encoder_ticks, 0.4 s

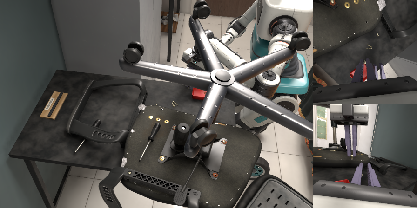R joints 29 0 -70 82 -37 -5 -117, 436 287 827, 44 90 1, 90 -44 0, 18. L joints 80 79 -75 120 87 -89 106, 399 352 863, 13 -2 -99, 90 -42 13, 11. Torso joints 275. Base. Camera 338 1448 1845, 13 -69 -72, -98 -21 2
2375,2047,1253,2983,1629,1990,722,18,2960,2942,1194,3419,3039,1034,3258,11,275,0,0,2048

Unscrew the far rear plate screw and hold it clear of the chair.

2378,2048,1251,2985,1631,1988,723,18,3027,2732,1151,3279,3072,936,3322,6,274,0,0,2048
